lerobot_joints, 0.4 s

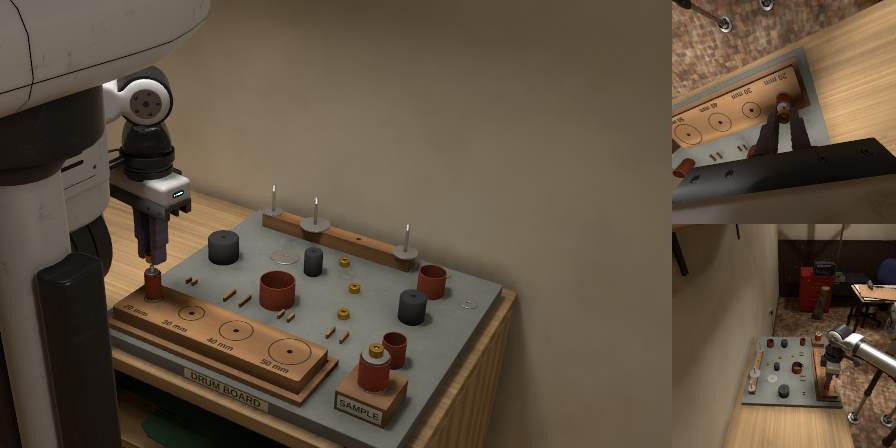R joints -92 94 83 138 83 92 143, 537 123 929, 0 0 -100, 17 99 0, 16. Torso joints 628. Base. Camera -163 -486 1455, 80 38 -46, 46 -89 7
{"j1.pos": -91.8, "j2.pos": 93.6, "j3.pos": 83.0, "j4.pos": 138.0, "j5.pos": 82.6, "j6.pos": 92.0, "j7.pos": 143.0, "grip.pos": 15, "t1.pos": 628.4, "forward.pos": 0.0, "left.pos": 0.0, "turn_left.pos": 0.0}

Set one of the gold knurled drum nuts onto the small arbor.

{"j1.pos": -91.8, "j2.pos": 92.7, "j3.pos": 82.7, "j4.pos": 138.2, "j5.pos": 82.9, "j6.pos": 92.8, "j7.pos": 160.9, "grip.pos": 28, "t1.pos": 628.4, "forward.pos": -0.1, "left.pos": -0.1, "turn_left.pos": 0.0}
